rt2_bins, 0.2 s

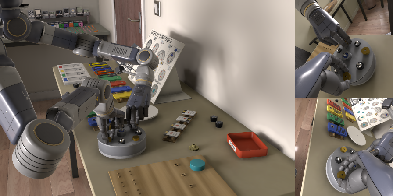R 374 -38 65, 0 0 -100, 36 93 0, 15, tips 15 32 124, 24 63 125, 6 61 124, -10 41 57, -22 41 52. L 477 48 64, 0 0 -100, 45 89 0, 15, tips 15 -32 124, 24 -63 125, 7 -61 124, -10 -40 57, -21 -40 52. Base. Camera 344 -1062 596, 15 92 -36, 99 -17 -2

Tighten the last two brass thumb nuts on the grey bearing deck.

0 128 128 128 127 128 53 254 128 127 128 128 128 128 128 128 128 128 128 128 128 128 128 128 127 127 128 128 52 254 129 131 129 128 126 128 128 126 129 128 128 128 128 127 127 128 128 128
